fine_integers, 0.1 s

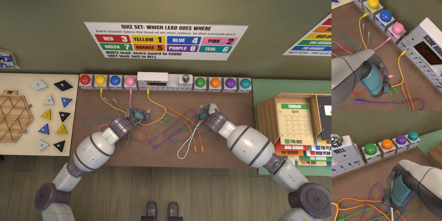R 789 -209 85, -1 49 -87, 65 -66 -38, 10, tips 24 37 133, 26 80 136, 9 54 92. L 775 96 105, 15 -76 -63, -45 -62 64, 0, tips 25 -44 133, 28 -68 136, 9 -56 78. Base. Camera 550 -9 1236, 22 0 -98, 2 -100 1
78923,-20931,8534,-24878,-9194,-2231,1007,2374,3686,13292,2642,8036,13557,872,5430,9248,77530,9563,10527,22391,-4564,4206,0,2512,-4350,13324,2808,-6821,13625,896,-5612,7841,0,0,0

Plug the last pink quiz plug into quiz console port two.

78929,-20940,8530,-24877,-9194,-2229,1025,2372,3691,13291,2640,8032,13561,874,5430,9258,79729,8492,10600,22269,-2429,4612,0,2666,-5314,12880,2932,-5921,13158,897,-5618,7903,0,9,-1
